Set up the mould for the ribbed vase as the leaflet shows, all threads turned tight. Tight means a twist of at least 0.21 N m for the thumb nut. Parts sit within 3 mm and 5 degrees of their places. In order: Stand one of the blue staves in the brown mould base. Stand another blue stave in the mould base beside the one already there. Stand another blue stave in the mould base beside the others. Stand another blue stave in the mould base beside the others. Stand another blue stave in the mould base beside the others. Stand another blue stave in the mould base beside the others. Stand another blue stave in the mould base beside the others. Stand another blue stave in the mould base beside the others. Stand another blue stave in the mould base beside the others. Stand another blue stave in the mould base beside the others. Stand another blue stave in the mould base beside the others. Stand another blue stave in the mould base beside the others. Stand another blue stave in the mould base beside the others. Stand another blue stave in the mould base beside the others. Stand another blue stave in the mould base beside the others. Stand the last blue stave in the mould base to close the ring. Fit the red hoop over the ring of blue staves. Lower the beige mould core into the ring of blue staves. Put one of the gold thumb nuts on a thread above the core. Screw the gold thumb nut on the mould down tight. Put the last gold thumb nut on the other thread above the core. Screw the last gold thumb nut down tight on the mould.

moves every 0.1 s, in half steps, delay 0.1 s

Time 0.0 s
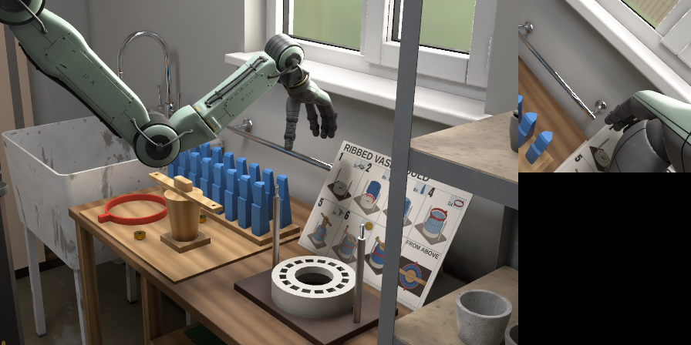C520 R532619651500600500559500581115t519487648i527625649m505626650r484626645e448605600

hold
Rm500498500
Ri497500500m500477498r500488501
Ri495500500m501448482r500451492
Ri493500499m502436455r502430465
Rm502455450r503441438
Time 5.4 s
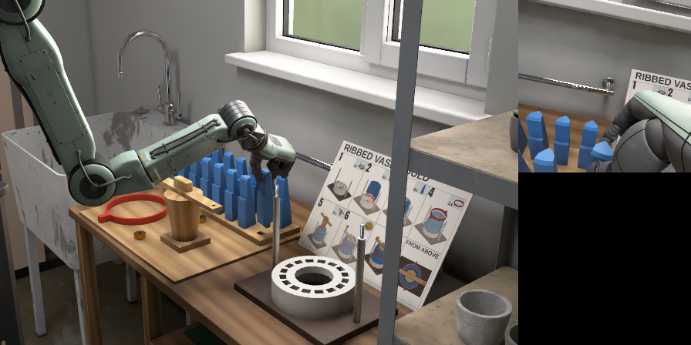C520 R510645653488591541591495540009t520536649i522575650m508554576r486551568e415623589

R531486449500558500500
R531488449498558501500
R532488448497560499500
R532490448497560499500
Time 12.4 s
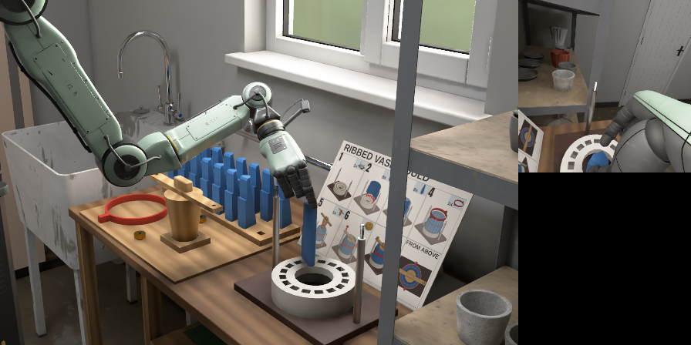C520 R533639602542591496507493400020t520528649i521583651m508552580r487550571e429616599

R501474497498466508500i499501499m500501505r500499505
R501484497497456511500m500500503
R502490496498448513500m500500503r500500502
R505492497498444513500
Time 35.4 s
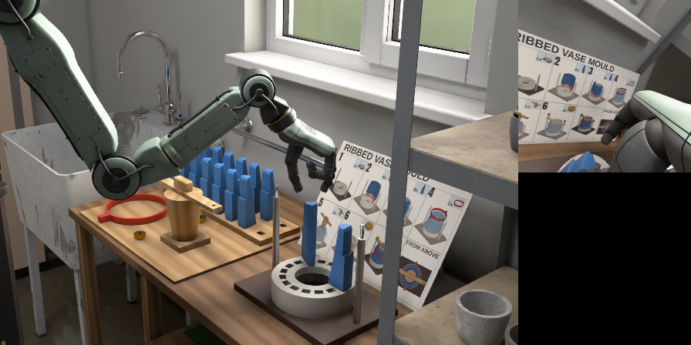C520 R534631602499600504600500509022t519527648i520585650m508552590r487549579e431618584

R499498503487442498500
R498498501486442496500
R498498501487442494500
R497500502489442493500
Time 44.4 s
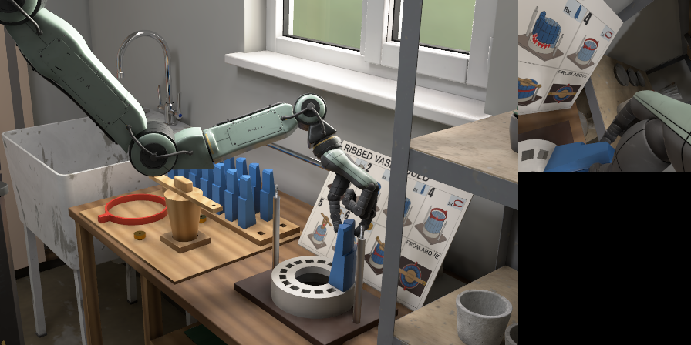C520 R553646579485593468594504467013t520533648i521575650m508554576r487552567e449606590

R500472500t500497500i499502500
R500466500t500494500i499509500m500499503r500499504
R498466501i499508500m500500505r500499506
R493464509503498501500t500498500m500498509r500499506
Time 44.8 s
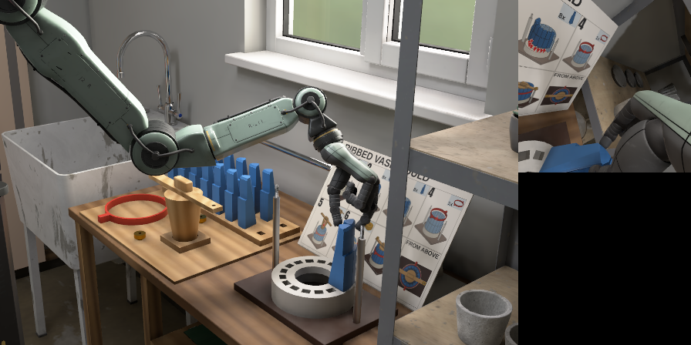C520 R553641579485593468594504467018t519529648i520579650m508553577r487551568e450606590

R487466522506494499500m500499509r500499506
R477474539510488497500m500500503r500499506
R465484555513480495500m499500503r500498505
R455490569518476494500m499500503
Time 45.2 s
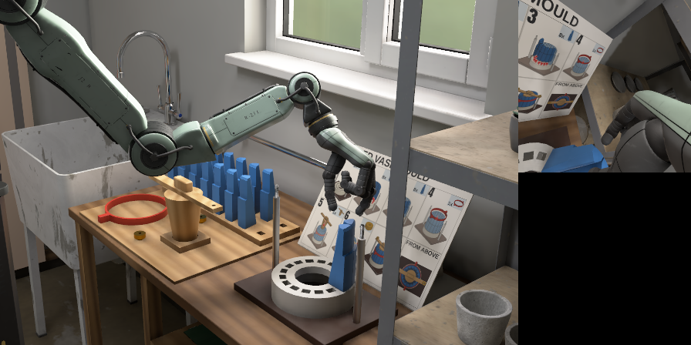C520 R551635584488595471596504472022t519527648i520585650m509552586r487550576e448607591

R448498577520474495500m500500503
R445502581520472495500m500501502
R443506585521472497500
R443508585522472498500
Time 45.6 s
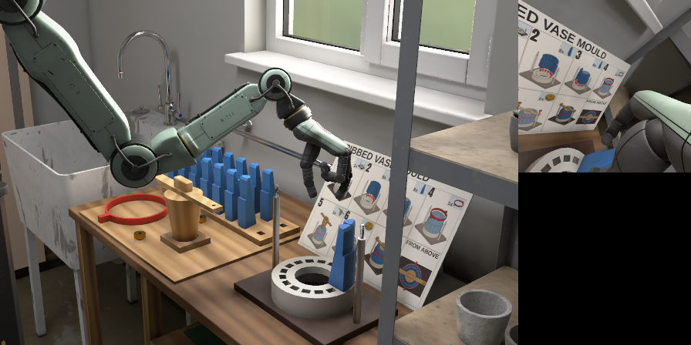C520 R540634601498598483600501492022t519527648i520585650m508552589r487548579e436614591

R445508584523472500500
R445508581523474500500
R445510581524474502500
R445510584524472505500
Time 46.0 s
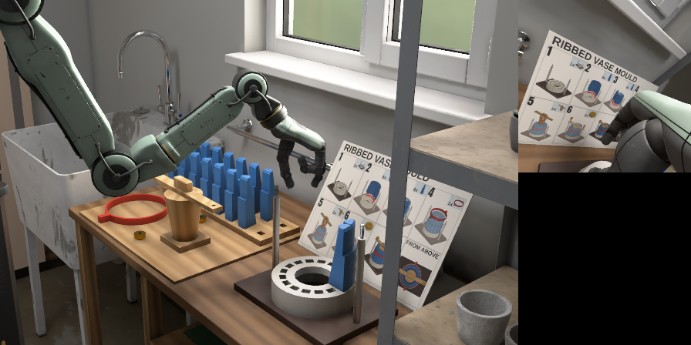C520 R528635620501600499599499512022t519527648i520585650m508552589r487548579e426619591

R445510584524472505500
R447510583524472505500
R447510583524472505500
R448510584523474507500
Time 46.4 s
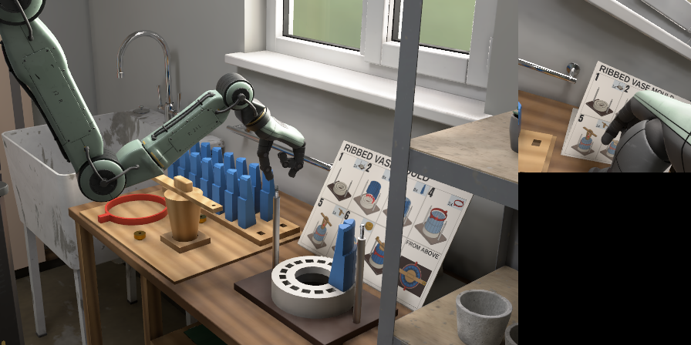C520 R516637639497599515594497533022t519527648i520585650m508552589r487548579e419622591

R447512583521474508500
R450514581521474508500
R454514576519476509500
R460516566518480510500
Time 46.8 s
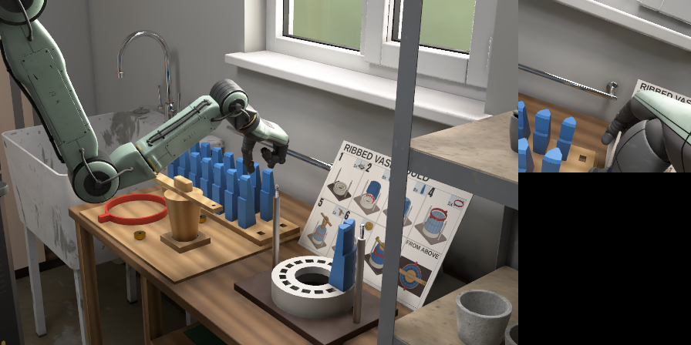C520 R505639658488595529586495551022t519527648i520585650m508552589r487548579e415623591

R470518552514484508500
R481522534509490507500
R490522518505494504500
R495514508
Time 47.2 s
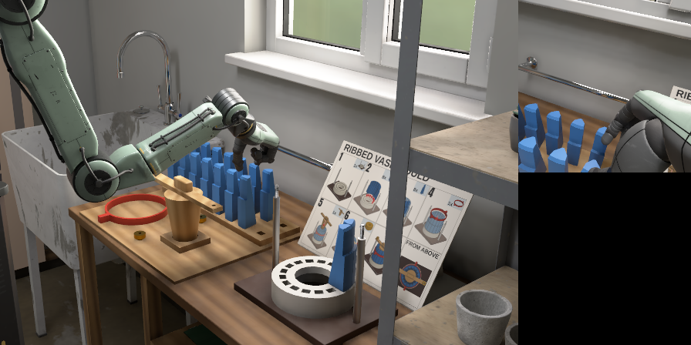C520 R497643670479591535579495561022t519527648i520585650m508552589r487548579e415623593

R500506500502500499500
hold
hold
R498516501
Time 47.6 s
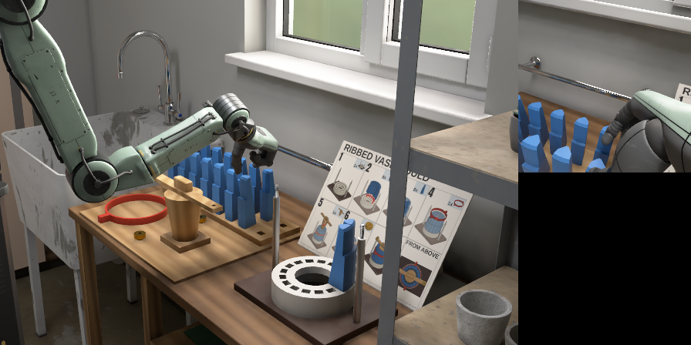C520 R497645671478591537579494561022t519527648i520585650m508552589r487548579e414623592

R498532501501498502500t500501500
R498540501t500504500i500497500
R500540500500500500500
R500536500t500504500i500497500
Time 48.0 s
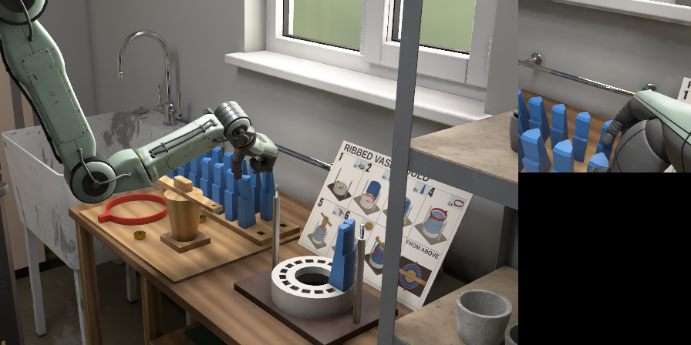C520 R496651671477590537578495562021t520529648i520584650m508552589r487548579e413623592

R500526500t500503500i500497500
R500514500t500503500i500497500
Rt500503500i500496500
Rt500503500
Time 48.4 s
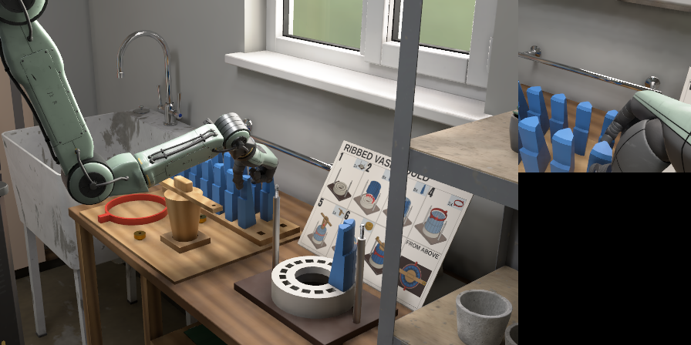C520 R496657671477590537578494562014t520533648i520581650m508552589r487548579e412623591

Rt500503500i501496500
Rt500498500i501496500
Rt500499500i500501500
Rt500507498i500494498m500500499r500500499
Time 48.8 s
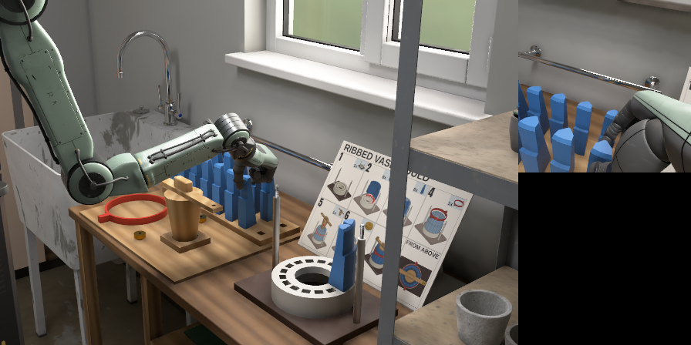C520 R496657671478590537578494562011t520534649i521578650m508553589r487548579e412623591

Rt501516496i502487496m500500496r500500497
Rt502520494i503482494r500500496
R500498500m500500496
R500490500t502518495i502482494m500500496r500500497
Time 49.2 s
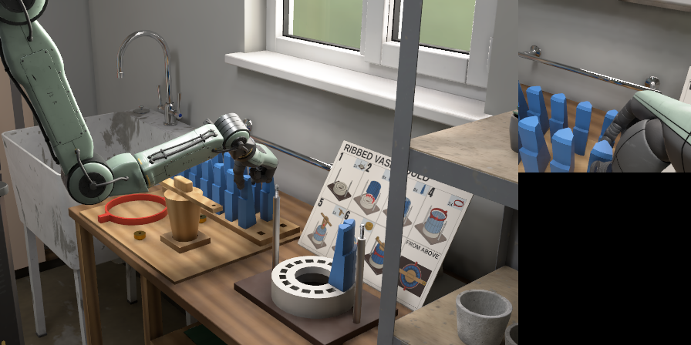C520 R496657671477590537578494562009t519537648i521576649m508553586r487548576e412624591

R500480500m500500496r500500497
R500472500m500500496r500500497
R500470500m500500496r500501497
R502470496500502500500
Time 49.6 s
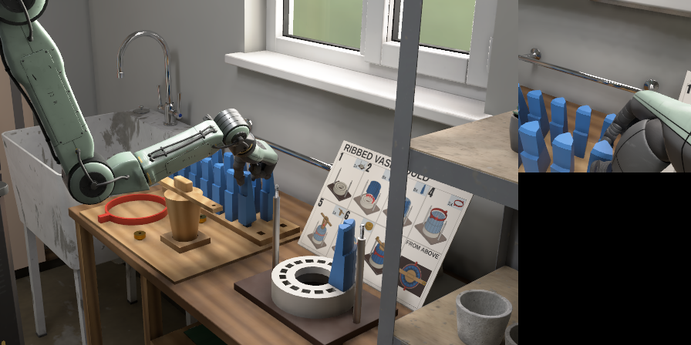C520 R496653671478590537578494562008t519537648i521576649m508553581r487548573e413623592

R507472491500508500500m500500497r500501497
R513476478500520500500
R521482464500532500500m500501498r500501498
R530486452500542500500
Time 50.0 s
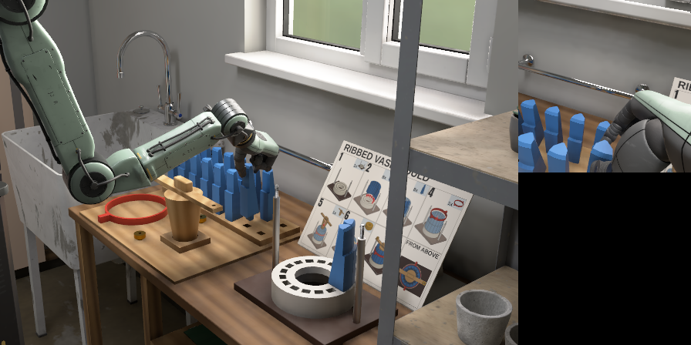C520 R498647669481590538583494556009t519537648i521576649m508553577r487550569e412624591

R536488444498550501500m500501499r500502499
R541490439498556501500
R542490438499560498500
R542490438499560498500
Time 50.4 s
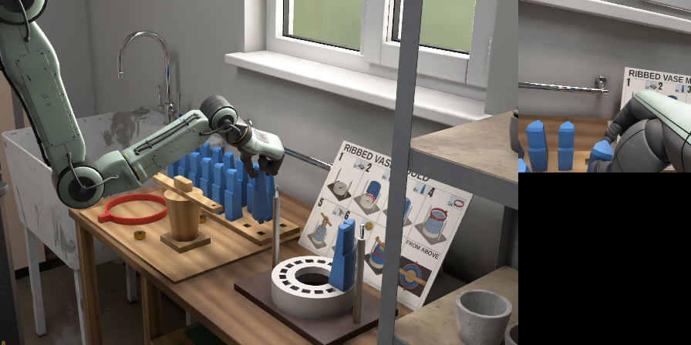C520 R506644657495590543597495522009t519537648i521576649m508554576r487551568e407625588

R541490439497560499500
R541490439498560501500
R543490440498560501500
R543492440497560499500
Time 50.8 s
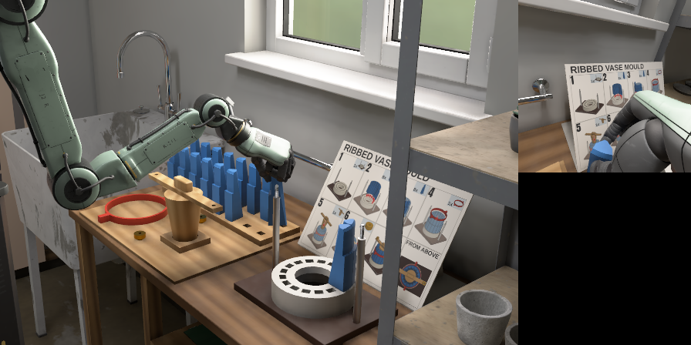C520 R516642643514590541597495477009t519537648i521576649m508554576r487552568e406625588

R542492441497562499500
R539490440497562499500
R539490440498560501500
R533492439498560501500
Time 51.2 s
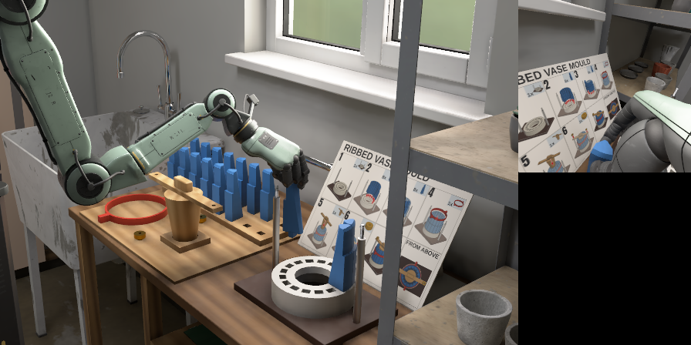C520 R526640629531590530577495436009t519537648i521576649m508554576r487552568e411624592

R528494437498560501500
R520496439497558499500
R512498442497554499500
R506500450498546501500
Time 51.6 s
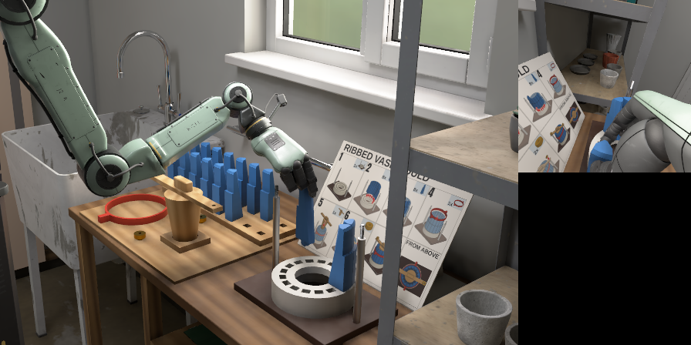C520 R533639614540590514541496409009t519537648i521576649m508554576r487552568e421620596

R503500459498538501500
R502500468498528501500
R500500477498520501500
R498498485498514501500
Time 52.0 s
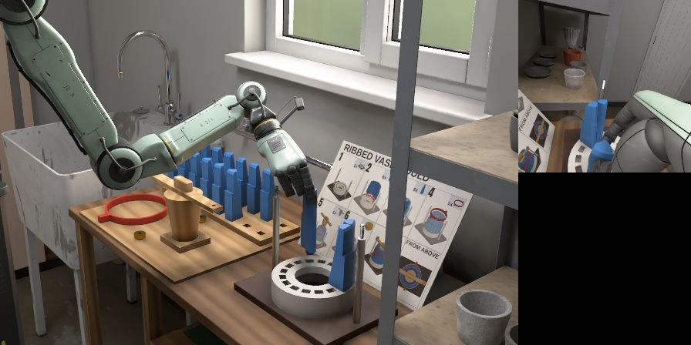C520 R534639605543590501513495401009t519537648i521576649m508554576r487552568e427617598

R498500492500508500500
R500500496500504500500
hold
R500498500
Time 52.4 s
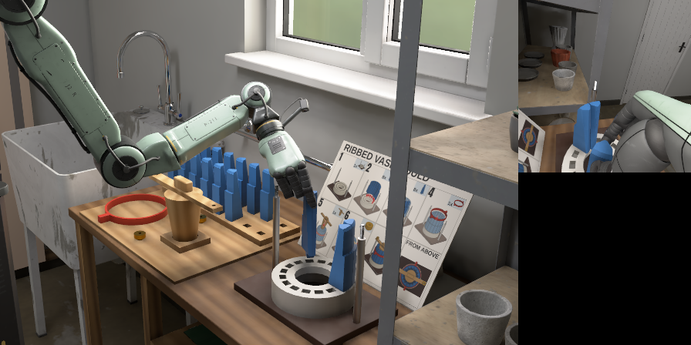C520 R533639602543590498506495400009t519537648i521576649m508554576r487552568e429617599

hold
hold
R499502503500502500500
R499506503500504500500
